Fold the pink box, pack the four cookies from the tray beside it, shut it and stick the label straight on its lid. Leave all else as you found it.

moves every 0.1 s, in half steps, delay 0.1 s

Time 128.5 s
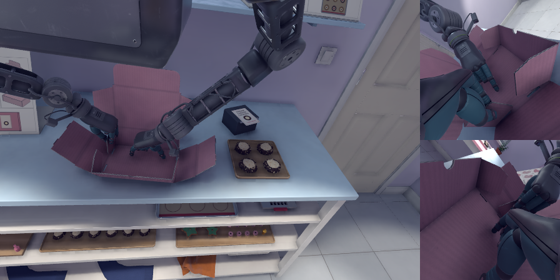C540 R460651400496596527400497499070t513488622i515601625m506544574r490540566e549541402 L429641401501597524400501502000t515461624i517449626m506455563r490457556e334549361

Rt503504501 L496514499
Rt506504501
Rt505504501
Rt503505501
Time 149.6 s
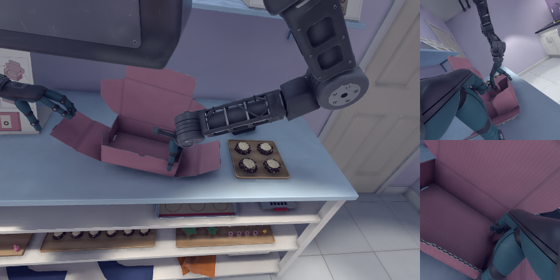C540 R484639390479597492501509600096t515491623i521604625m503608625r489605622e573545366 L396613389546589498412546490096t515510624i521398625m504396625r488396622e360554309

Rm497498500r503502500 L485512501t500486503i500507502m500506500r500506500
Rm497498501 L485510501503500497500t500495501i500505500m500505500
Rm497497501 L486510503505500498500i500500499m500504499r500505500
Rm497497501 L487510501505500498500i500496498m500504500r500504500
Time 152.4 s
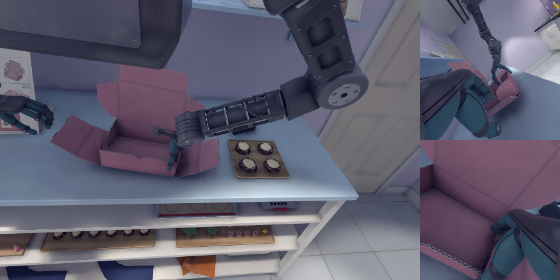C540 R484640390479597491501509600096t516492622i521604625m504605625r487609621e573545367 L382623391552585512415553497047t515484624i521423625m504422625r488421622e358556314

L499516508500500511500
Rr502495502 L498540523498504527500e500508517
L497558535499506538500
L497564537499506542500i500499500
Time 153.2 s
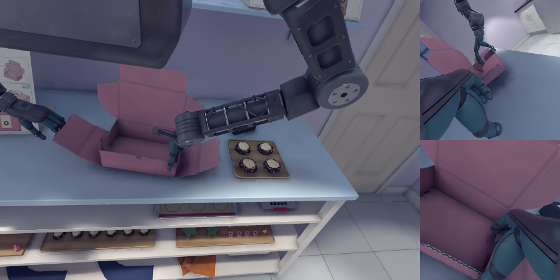C540 R484640390479597491501509600096t516491622i521604625m504607625r487607621e573545367 L383638401532594508405532503048t515485624i521422625m504422625r488421622e358561325

L546476502502506445500t500502500i500498500m499498500r500499500
Rr503496501 L549470501501504451500t500501500i500499500
L549466501501502468500t500502500i500498500m500497500r500498500e527514508
L548462499m500499500r500499500
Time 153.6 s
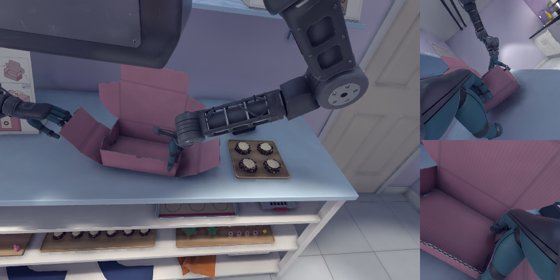C540 R484640390479597491501509600096t515491622i521604625m504607625r487606622e573545367 L394632401560579507420560506051t515486624i521420625m504420625r488420622e362564330

Rr503497501 L549462499t500503500i500497500m500497500r500497500
Rm498499500 L551468500499500502500t500501500i500499500m500499500r500499500
L558474500499500502500t500503500i500498500m500497500r500497500
L560478499499500504500
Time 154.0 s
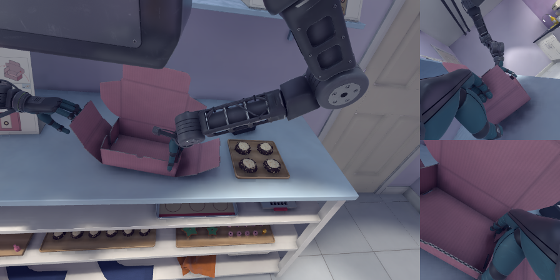C540 R484640390479597491501509600096t515491622i521604625m504607625r488606622e573545367 L404626401561579507421560506055t515488624i521418625m504418625r488417622e365564325

Rr503498501 L560482499m500497500e525502484
Rm498499500 L562486500501500503500i500499500e529504485
Rr502498501 L565494499500500504500e530506490
Rt501501500 L562502500
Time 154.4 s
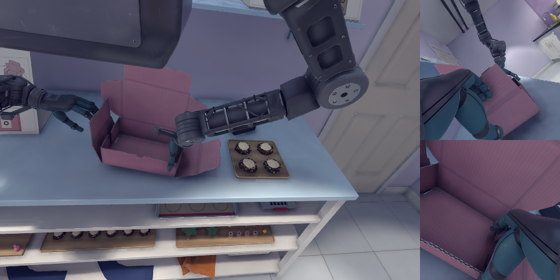C540 R484640390479597491501509600096t515491622i521604625m504606625r488606622e573545367 L417623401558581507419558505059t515490624i521417625m504416625r488416622e370565322

Rr502498500 L562512500500500504500e511504500
L559522501500500506500m500501500e498502506
Rr502499500 L551530500500498506500e501502509
Rt501500501 L546532498500498506500e512504507
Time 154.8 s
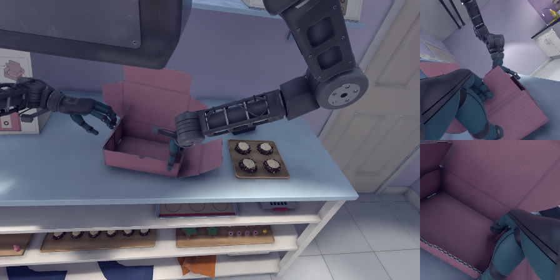C540 R484639390479597491501509600096t516492622i521604625m504607625r487606622e573545367 L428627401555583507417555505057t515490624i521420625m504416625r488416622e371565323

L533526497500500506500i501496500e516504504
Li501494500
Rm498497501r504501499 L504504500i501493501
Rm498496502 Li500493501
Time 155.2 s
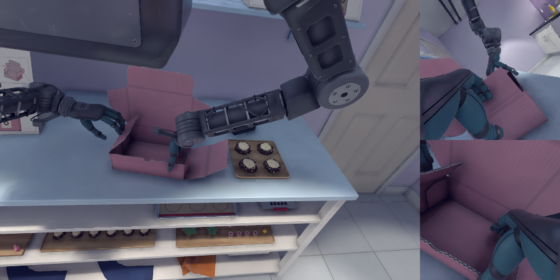C540 R484640390479597491501510600096t515489622i521604625m504609624r487605622e573545367 L432630401553585507415553505057t515490624i521420625m504416625r488416622e373566324

Rr504502499 L503502499i500493501
Rm498495501 Li500493500
Rm498494501r504503499
Rr505503499 Li500494500
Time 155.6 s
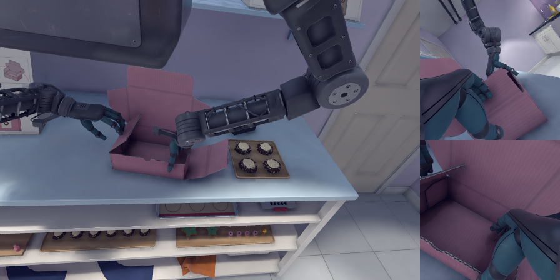C540 R484640390479597491501510599096t515490623i521604625m504608625r487605622e573545367 L432630401553584507415553505059t515490624i521417626m504416625r488416622e373566324

Rm498494501r505504499
hold
Rm498493501r505505499 Li500495499
Rr505505498
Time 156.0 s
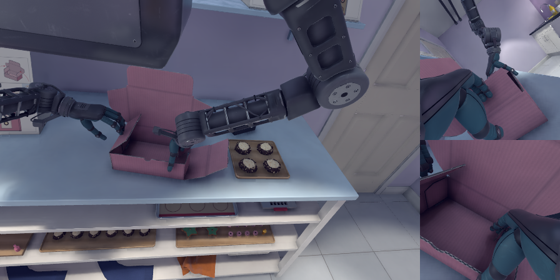C540 R484640390479597491502510599096t516490623i521604625m504608625r487605622e573545367 L432630401553584507415553505059t515490624i521416626m504416625r488416622e373566324

hold
Rr505506498
Rm498493502r506506498 Li500497500
Rr506507498
Rr506507497 Li500498500
hold
Rr506508497 Li501499501
hold
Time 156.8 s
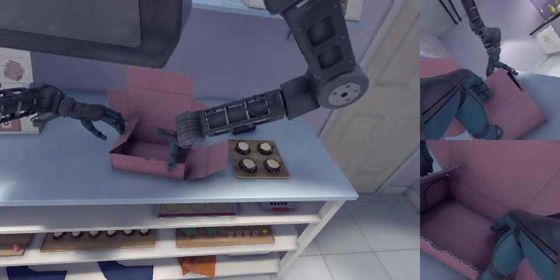C540 R484640390479597490502510599096t516490623i521604625m504608625r487605622e573545367 L432630401553584507415553505060t515490624i521415625m504416625r488416622e373566324

Rm497492502r506509497
Rt500502501 Li500499500
Rt500502500r506509496
Rm497491501
Rr506510496 Li500499500
hold
Rm497491502r506511496 Li501500500
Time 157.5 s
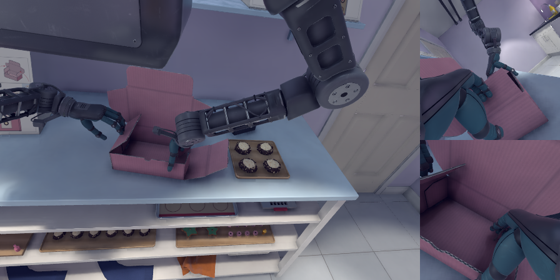C540 R484640390479597490502510599096t515491623i521604625m505607625r487605622e573545367 L432630401553584507415553505059t515490624i521415626m504416625r488416622e373566324

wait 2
Rr506512495 Li500501500
hold
Rm496490502
hold
Rr507513495
Li500501500
Rt501501500m496489502
Rr507514495
Li500502500
Rr507514494
Rm496488502
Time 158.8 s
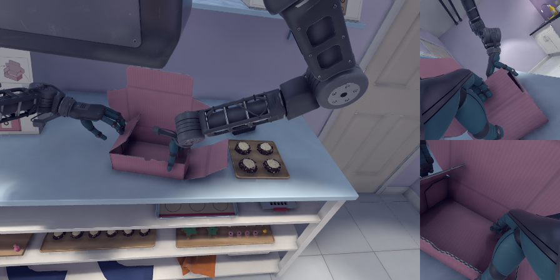C540 R484640390479597490502511599096t516492622i521604625m504607625r487605622e573545367 L432630401553584507415553505059t515490624i521416625m504416625r488416622e373566324

hold
Rr507515493
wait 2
Rr508516493 Li499502500
Rm496488502
Rt500498501
R497502501t499496501r508516493
R499506502t499501502i500499501m496483502r508514494 Li500501501
R499508504t499503501r508513494
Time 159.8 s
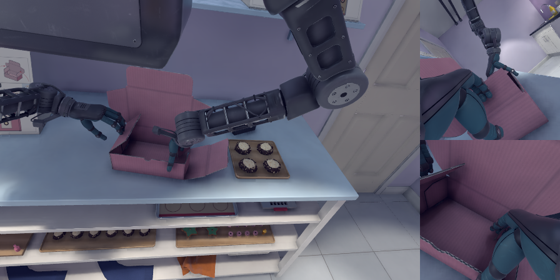C540 R484640390479597490502511599096t515486622i521604625m504607625r487606622e573545367 L432630401553584507415553505058t515490624i520417625m504416625r488416622e373566324

R500508504t500503501m496488502r507512495
R500508506t500511503i500494502m499494501r502497499 Li501500500
R502506507t501527505i499486503m499492501r501495500
R502506507t501539505i499480503m499489501r500495500
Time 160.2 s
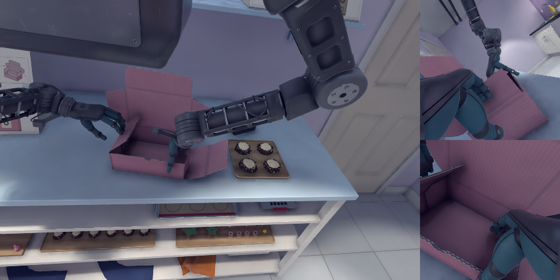C540 R484640390479597490502510599096t515486622i521600626m505605625r487604621e573545367 L432630401553584507415553505058t515490624i520417626m504416625r488416622e373566324

Rt501530504i500487502m500492501 Li501500500
Rt501515501i500493499m500494500r500493500
Rt500475497i501516497m500504499r500501500
Rt499473497 Li500499499
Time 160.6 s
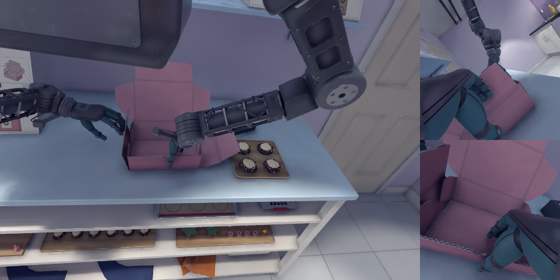C540 R484641391479597491501510600055t516519628i521583628m504595626r487597622e573545367 L432630401553584507415553505058t515490624i521418626m504416625r488416622e374566324

hold
Rm500502500 Li500499500
Rm500501500
hold
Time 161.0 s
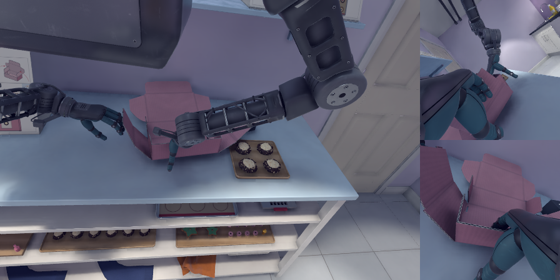C540 R484641391479597491501510600092t515493625i521600625m504600625r487601622e573545367 L432630401553585507415553505059t515490624i521416625m504416625r488416622e374566324

L489490496
L469474491
L454454485
L450440485
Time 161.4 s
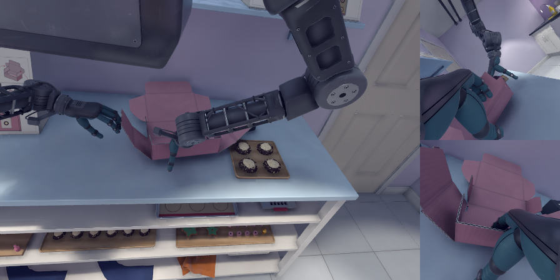C540 R484641391479597491501510600093t515493624i521600625m504601625r487601622e573545367 L427625399553585507415553505059t515490624i521416626m504416625r488416622e370564321

R500506500e497502507 L454426487500500500500
R500514500 L459414491499500502500
R500520500 L463418507496500516500e467480485
R499522497 L461434535492498538500e461492519
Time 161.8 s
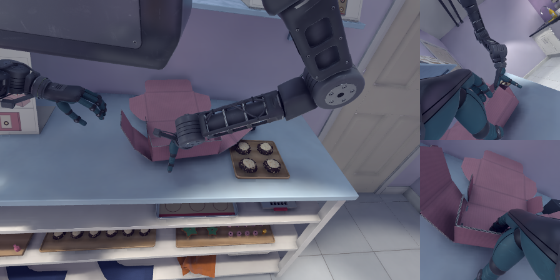C540 R484643391479597491501510600093t515493624i521600625m504601625r487601622e572546368 L418609398549587506413549505059t515490624i521416626m504416625r488416622e363559315

R500524500 L463454559490498554500e454504555
R499522502 L466472568490498560500e453514585
R502522501 L474484557492498550500
R502522501 L486494531
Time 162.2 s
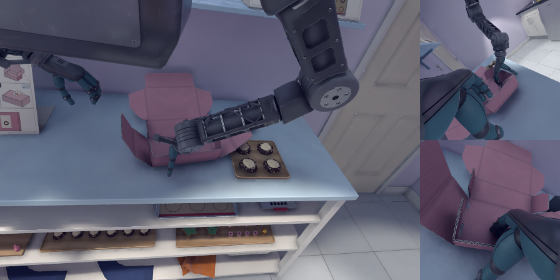C540 R484648391479597491501510600093t515493624i521600625m504601625r487601622e570548368 L410603409514599501401514501059t515490624i521416626m504416625r488416622e354561329

R501518498 L495498507497498507500
R500516496
R490514492 L501500498500500500500
R476514485494504500500m499502501r500501500
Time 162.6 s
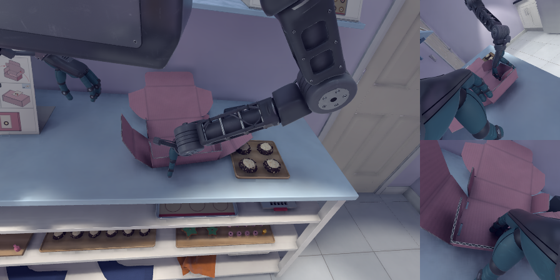C540 R484649391479598493502507600092t515493624i521600625m504599624r487601621e569549367 L410603410510599500401510500059t515490624i521416626m504416625r488416622e354561330

R462514477493506502500m500503502
R450512473492506503500
R449512470492506503500m503498503e465528502
R449514470492506503500m504494503
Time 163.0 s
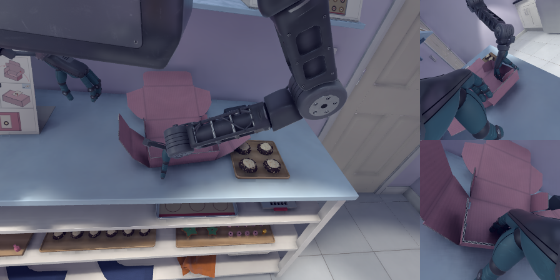C540 R477649388480598495508506599096t515493624i521600625m501609624r487602621e563554366 L410603410510599500401510501059t515490624i521416626m504416625r488416622e354561330

R449514470492504503500m504490503
R450514468492504503500m505487503
R450512468490506503500m505484503
R450512468490506503500m504482503r500499500
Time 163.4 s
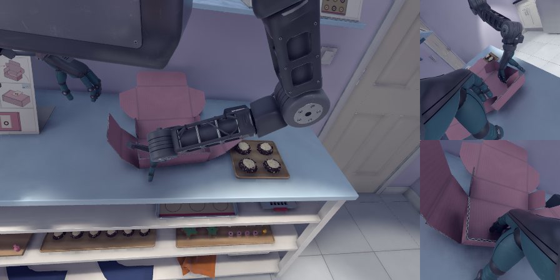C540 R468649385479598497513506599096t515493625i521600625m504610624r487602621e556560364 L410603410510599500401510501059t515490624i521416626m504416625r488416622e354561330

R452512469490506503500m503481503
R454514470490504503500m501481503e463520497
R453514467490504503500m501481503e463518497
R452514469492506503500m500481503e462518494
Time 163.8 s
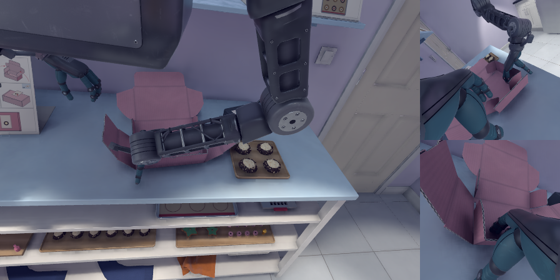C540 R460649381480598498518505598094t515493625i521600625m505604624r487601621e549564363 L410603411510599500401510501059t515490624i521416626m504416625r488416622e354561330

R451514466490506505500
R453514467490506505500m500483502
R453516467490506503500m501483502
R451516466490506503500m501483502
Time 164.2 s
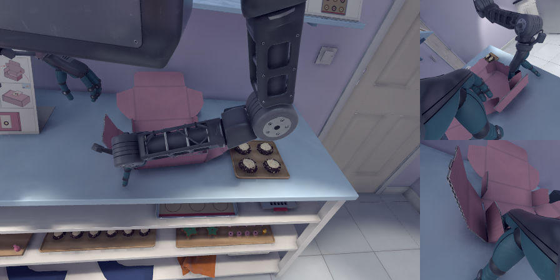C540 R451649377479598500524505597093t515493625i521601625m505601625r487601621e540568360 L410603411510599500401510501059t515490624i521416626m504416625r488416622e354561330

R451516466490506505500
R453516467490506505500
R453516467490504505500m500486502e459510491
R453516467490504505500e456510492
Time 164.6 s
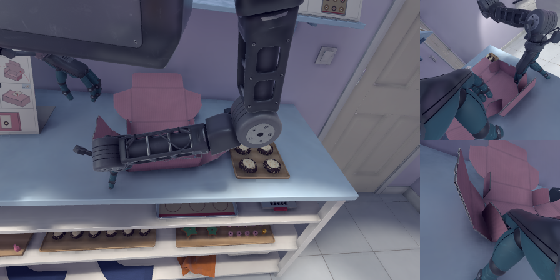C540 R443649374479598501529505595092t515493625i521601625m504599625r487601621e531571356 L410603410510599500401510501059t515490624i521416626m504416625r488416622e354561330

R461516473490504505500
R476516478m501487503
hold
hold
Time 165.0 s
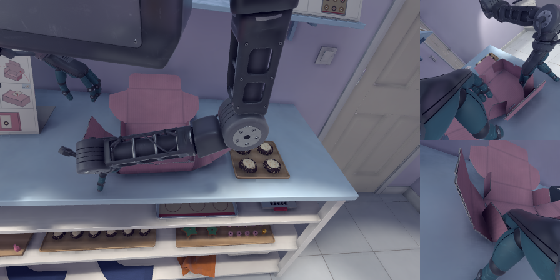C540 R438648371479598501532506595091t515493625i521601625m505597625r487601621e526572355 L410603410510599500401510501059t515490624i521416626m504416625r488416622e354561330

Rm500490502
Rm499492502
Rm499495502
R499518491m498496502 L498500499
R497518490m498497502 B500498502
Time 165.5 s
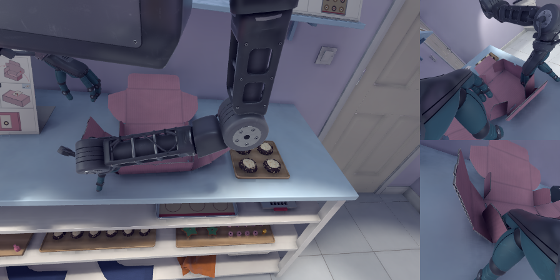C540 R438648371478598501531506595090t515493625i521601625m505595626r487601621e526572355 L410603410510599500401510501059t515490624i521416626m504416625r488416622e354561330

R495518492492500503500m498498502 L496500500500502500500 B500496504
R493518491492502503500m498499502 L493500502 B501494506
R490518492m498500502 L490500503500504500500 B501492507
R488518493491504501500m498500502 L488500504500504500500 B501490509
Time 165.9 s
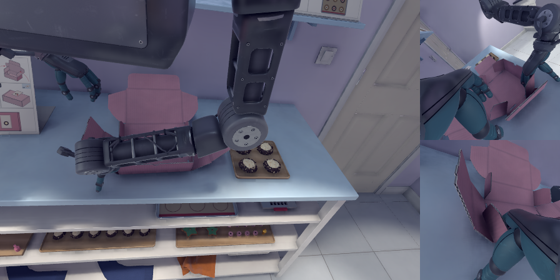C540 R437648371478598501531506595090t515493625i521601625m504596626r487601621e526572356 L409602411511599500401511501059t515490624i521416626m504416625r488416622e355561330

R486520492491504501500i500499500m499501502 L489502502500504500500 B501489511
R483520494492504503500m498502502 L487500506500504500500 B502487513
R481518493492504503500 L485500505500506500500 B502486514
R480518497490506503500m498503502 L485500507500506500500 B501485515
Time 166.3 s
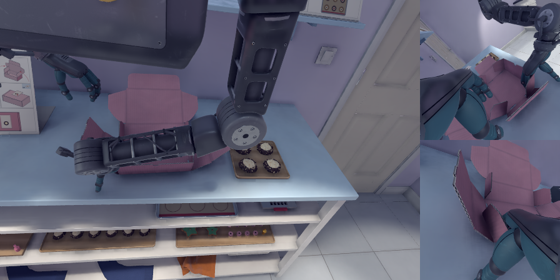C540 R437648371478598501531506595091t515493625i521601625m504597625r487601621e526572358 L410603411511599500401511500059t515490624i521416626m504416625r488416622e359560329

R477520498490506503500 L483500506500506500500 B501484515
R478520496492506503500m498504502 L483500506500506500500 B502483516
R477520498493506502500i500498501m498503502 L483500511500506500500 B502483517
R477520500493506502500 L482500508500506500500 B501483517
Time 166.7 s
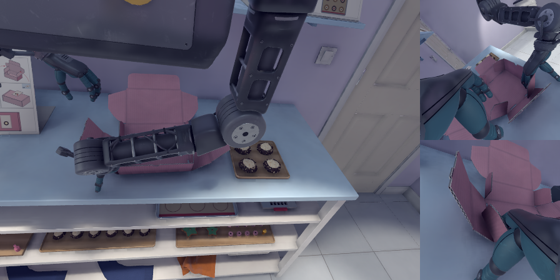C540 R437648371478598501531506595092t515493624i521601625m504598625r487601621e526573359 L410603411511599500401511500059t515490624i521416626m504416625r488416622e364560328

R478520500490506503500m499505501e473498503 L482500508500506500500 B500483517
R480520501490506503500e475498503 L483500511500508500500 B500483516
R480520501492506503500i500497501m499504501 L483500511 B500484516
R480520501492506503500 L484500509500506500500 B501485515
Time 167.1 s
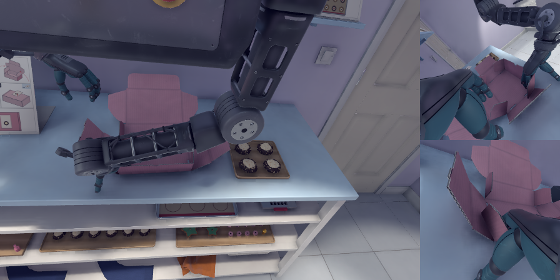C540 R437648370478598501531506595093t515493624i521601625m504599625r487601621e525572362 L410603410511599500401511500059t515490624i521416626m504416625r488416622e370560327

R483518500492506503500m498505502 L485500507499506502500 B500486514
R484518503 L486500510 B500487512
R487518500491504501500 L490500505500504500500 B500488510
R490520503i500497500 L491500507 B500490509
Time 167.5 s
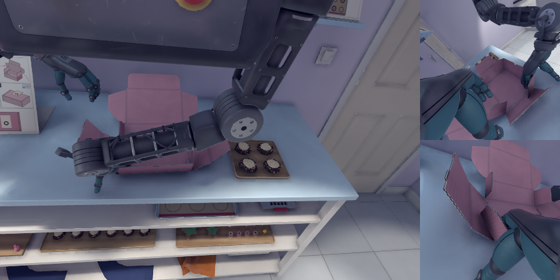C540 R437648370478598501531506595092t515493624i521601626m504600626r487601621e525572363 L409603410510599500401510500059t515490624i521416626m504416625r488416622e374559326

R495520502493502502500m499505501 L493500506500504500500 B499492508
R499520502492502503500 L494500504 B500495506
R502520501 B500497504
hold
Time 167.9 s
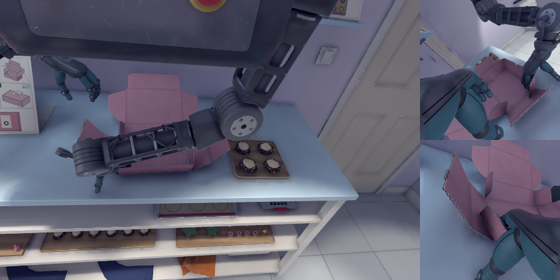C540 R437648370478598500531507595092t515493624i521599625m504600625r487601621e524571364 L409603410510599500401510500059t515490624i521416626m504416625r488416622e376559326

R504520500m498505501
hold
hold
hold
R500500500500500500500i500499501 Li499499500m500501500
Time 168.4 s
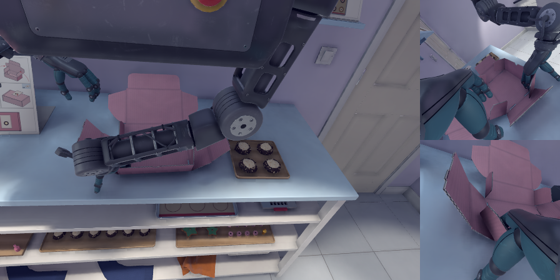C540 R437648370478598500531507595093t515493624i521600625m504601625r487601621e524571364 L409603410510599500401510500059t515490624i521416626m504416625r488416622e376559326

Lt500505501i498494501m500511496r500505499
Lt500512501i496486501m501529482r500523491
Rm501497499 Lt500518499i495483499m502535464r501542468
R502502501 Lt500517498i496485497m502527460r502537454
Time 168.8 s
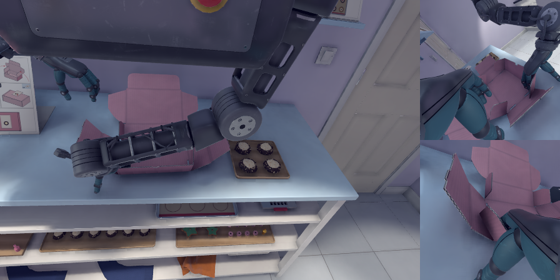C540 R437648370478598501531506595094t515493624i521600626m502604626r487601621e524571363 L409603410510599500401510500062t515498625i518405627m504438614r488431616e376559326

Rm501496499 Lm502512469r502519456
Ri500501500m501497500 Lm501503485
Lm500500493r501500491
Rm501498500 Lr500500498
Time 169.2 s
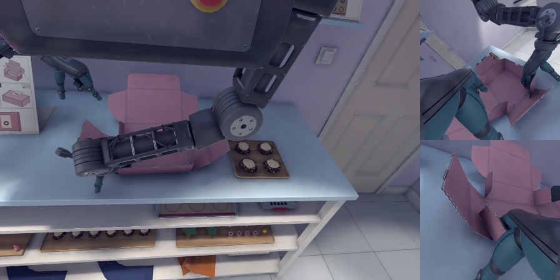C540 R437648370478598501531506595093t515493624i521600626m504601625r487601621e524571363 L409603410510599500401510500071t515512623i515395624m506456576r490460567e376559326

Lm500500499
hold
Rm500501501
hold
Rm499501500
Rm499502500
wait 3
Ri500500499m500502499
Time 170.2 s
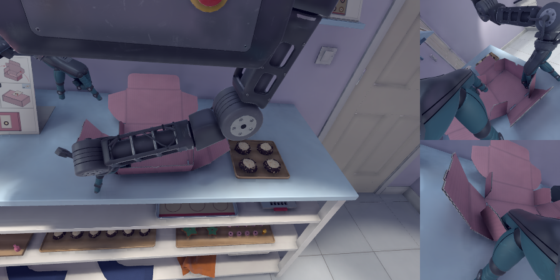C540 R437648370478598501531506595093t515493624i521601626m504600626r487601621e524571363 L409603410510599500401510500072t515512623i515395624m506456575r490460567e376559326

Ri501499499
Ri501500499
Ri501504498m500500501
Ri500506497m500499501 L506502502t501498501i500501501
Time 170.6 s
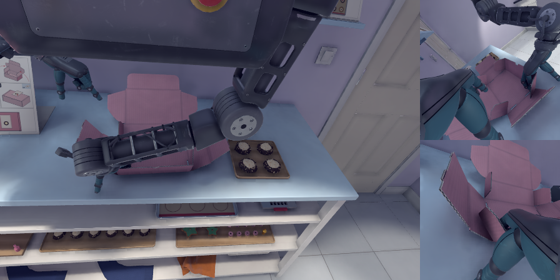C540 R437648370478598501531506595092t515493624i521597627m504602625r487601621e524571363 L410603410510599500401510500072t515512623i515395624m506456575r490460567e376559326

Ri500508496 L521510508499496502500
Ri500504498m500498500 L535516515500492504500t500495501
Ri500502499 L543518516500490504500t500488503i500509503m500500499r500499498
Ri500501499 L543518516500490506500t500494501i500505501m500501500r500500499
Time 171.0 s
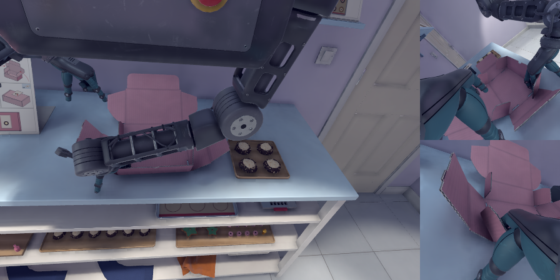C540 R437648370478598501531506595092t515493624i521599626m504601625r487601621e524571363 L415605412508600500400508495065t515507624i515398625m506456574r490460566e379561327

Ri500504499 L543520516498492506500t500493502i500511503m500500499r500500499
Ri500505498 L544520519500492504500t500506498i500499499
Ri500503498m500499500 L542520518500490504500t500500499i500501499m500499500r500500501
Ri500500499 L543520516500490504500t500500499i500498499m500500501
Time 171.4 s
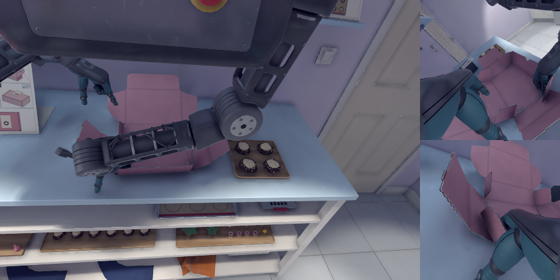C540 R437648370478598501531506595092t515493624i521600626m504601625r487601621e524571363 L424609416504600500401504489059t515504625i515406627m506456574r490460565e383564330

Ri500503499 L541520516500492504500t500497499i500497498
Ri501505498 L537522514500492504500t500496500i500502498
Ri501504498 L530526511499494504500t500496500
Ri500502499 L524528509499494502500t500495500i500501498e525512507
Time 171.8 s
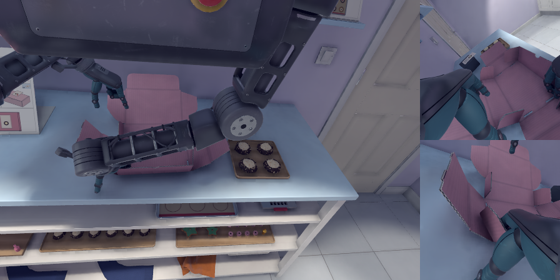C540 R437648370478598501531506595092t515493624i521599626m504601625r487601621e524571363 L431614419501600500401501483052t515500625i516410626m506456575r490460566e388566332

L518532509t500496500i500488499e522510504
L513536505501498503500t500496500e518506503
Ri500504498 L506538502t500496500i500493499
Ri501505497 L504540500t500496500
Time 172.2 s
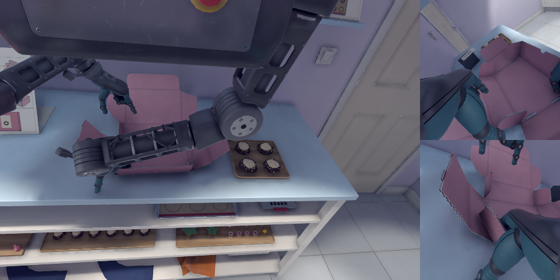C540 R437648370478598501531506595091t515493624i521597627m504600625r487601621e524571363 L434621420500600500402500482052t515495625i515400626m506456575r490460566e391568333

Ri501506496 L503542499t500496500
Ri500503498 L500542500t500496500
Ri500501501m500500501 L500540500t500496500
Ri500499502 L500540500t500496500
